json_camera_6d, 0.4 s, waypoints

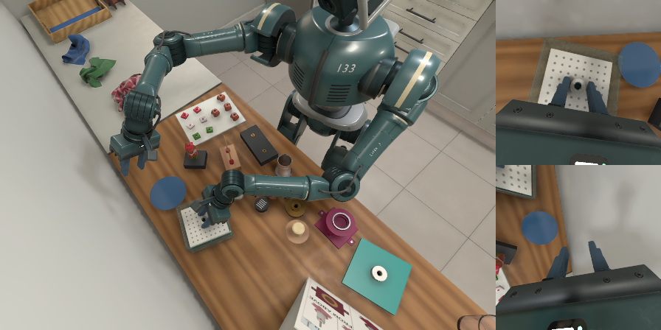R -319 7 709, -37 67 64, -60 36 -72, 38. L -142 174 819, -48 59 64, -35 -80 48, 33. Base. Camera 866, -7 -48 -88
{"right": {"position": [-0.319, 0.007, 0.709], "rotation": [0.709, 0.653, -0.266, -0.598, 0.358, -0.717], "gripper": 0.038}, "left": {"position": [-0.142, 0.174, 0.819], "rotation": [-0.801, -0.003, -0.598, -0.353, -0.805, 0.477], "gripper": 0.033}, "base": [0.000, 0.000, 0.000]}

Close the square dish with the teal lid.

{"right": {"position": [-0.319, 0.007, 0.709], "rotation": [0.712, 0.651, -0.263, -0.597, 0.364, -0.715], "gripper": 0.038}, "left": {"position": [-0.142, 0.171, 0.815], "rotation": [-0.801, -0.004, -0.599, -0.353, -0.805, 0.477], "gripper": 0.042}, "base": [0.000, 0.000, 0.000]}
